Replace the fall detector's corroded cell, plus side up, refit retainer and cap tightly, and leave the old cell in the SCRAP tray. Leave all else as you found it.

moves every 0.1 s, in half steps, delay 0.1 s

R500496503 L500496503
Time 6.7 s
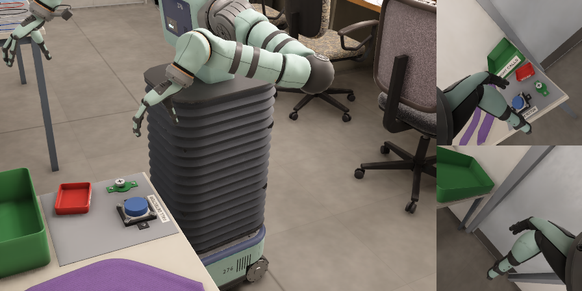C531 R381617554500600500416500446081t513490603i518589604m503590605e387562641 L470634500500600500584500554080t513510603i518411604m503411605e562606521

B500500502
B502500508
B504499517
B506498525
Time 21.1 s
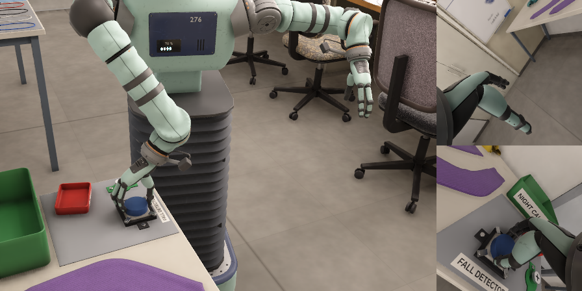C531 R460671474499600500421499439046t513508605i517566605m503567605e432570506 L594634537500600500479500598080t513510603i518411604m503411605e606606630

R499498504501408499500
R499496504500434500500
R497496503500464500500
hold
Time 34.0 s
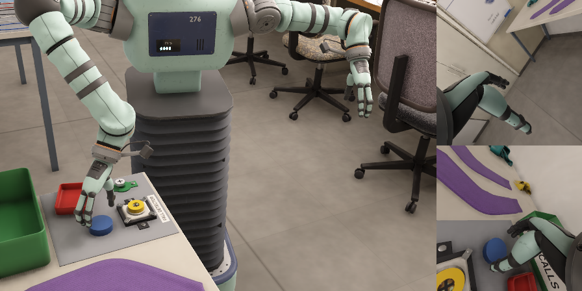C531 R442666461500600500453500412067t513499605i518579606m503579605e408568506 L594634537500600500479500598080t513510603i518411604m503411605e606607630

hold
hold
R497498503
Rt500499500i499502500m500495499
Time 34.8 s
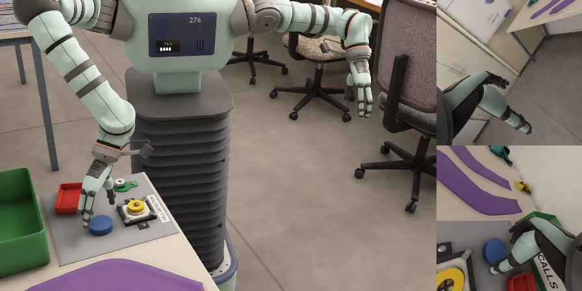C531 R442666461500600500453500412060t512493604i515587605m504544584e408568506 L594634537500600500479500598080t513510603i518411604m503411605e606607630

Rm500493483
Rm501498491
Rm501499495
Rt500502501i500497501
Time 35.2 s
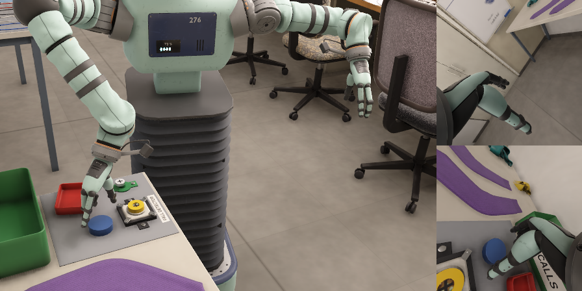C531 R442666461500600500453500412060t512490603i513588604m505537564e408568506 L594634537500600500479500598080t513510603i518411604m503411605e606607630

R506498508500506500500t500507501i500492499
R513498515500514500500t501510498i500488493
R518498519500520500500t500511494i500488489
R522498523500524500500i500490488
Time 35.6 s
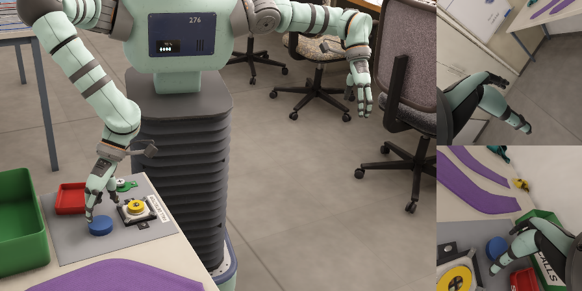C531 R445667463500600500445500417044t512499602i513574599m506536562e412568506 L594634537500600500479500598080t513510603i518411604m503411605e606607630

R531498528500530500500i500497494
R535498532500534500500t497498492i500497496
R537500534500534500500
R534500531500534500500t499500488i500499499
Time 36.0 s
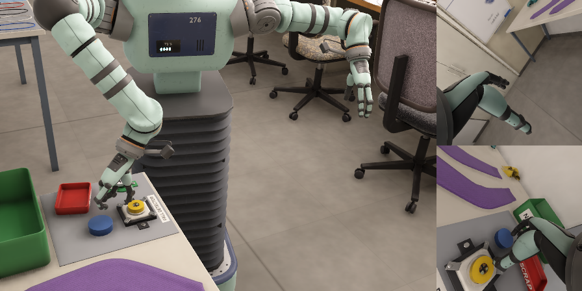C531 R453667470500600500426500432033t513507598i513568591m506536562e421570505 L594634537500600500479500598080t513510603i518411604m503411605e606607630

R528502529500530500500t499502493
R524504524500526500500t500504495
R516506518500520500500t500501500i500498500
R509510511500514500500t500505501i501494499m500500498
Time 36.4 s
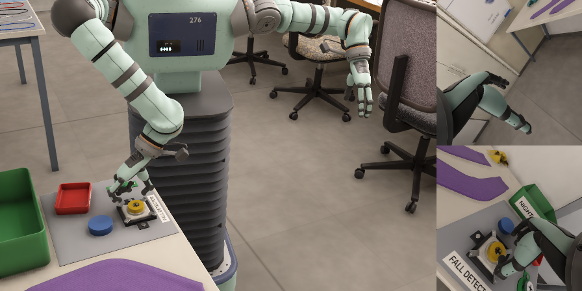C531 R459668475500600500414500449030t513509592i513568591m506536562e429573504 L594634537500600500479500598080t513510603i518411604m503411605e606607630

R503514506501510499500t500500499i500499500m499500500
R500514503501508499500t500501498i500502500m500500501
R499516501m500500501
R499518501
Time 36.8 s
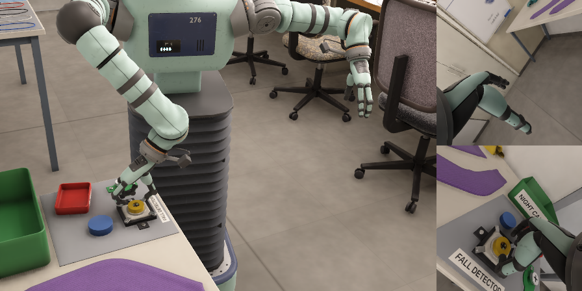C531 R459672475500600501411500454029t513511591i513567591m505536562e430577504 L594634537500600500479500598080t513510603i518411604m503411605e606607630

R497516503
R499512501
R497506500
hold
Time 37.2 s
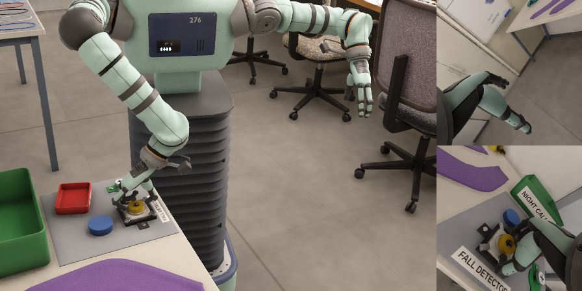C531 R459675475500600501411500454029t513511591i513568591m505536562e431579503 L594634537500600500479500598080t513510603i518411604m503411605e606607630

hold
R499498501
Rt500502500i500497500
Rt500505500i500495500
Rt501505500
Rt501504500i501495500
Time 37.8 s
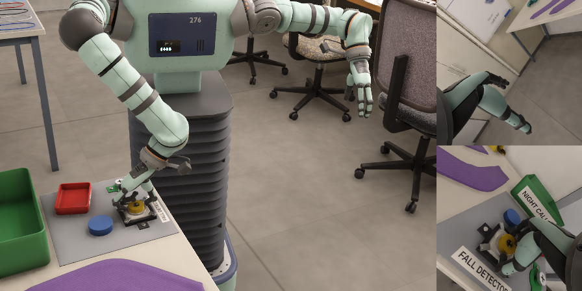C531 R459676475500600501411500454024t513514591i513564591m505536562e431579503 L594634537500600500479500598080t513510603i518411604m503411605e606607630

Rt501501500i501495500
Rt500497500i500498500
Rt500510497i501490496m500500499
Rt502523492i504480489m500500497
